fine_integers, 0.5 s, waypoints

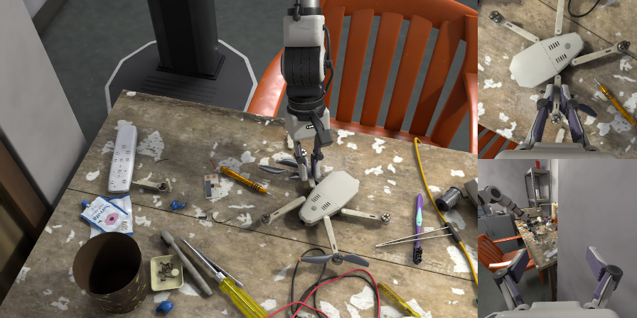R 475 -204 388, 52 85 -7, 85 -52 5, 96. L 647 571 33, 33 17 -93, 46 -89 0, 11. Camera 1229 630 852, -56 -19 -80, -27 96 -4
47523,-20412,38843,-16581,-9780,-15844,9600,64725,57100,3326,-29168,-7068,-5678,1143

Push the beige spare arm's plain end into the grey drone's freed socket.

47464,-20465,38859,-16566,-9783,-15858,9600,64671,57086,2590,-29166,-7073,-5699,0
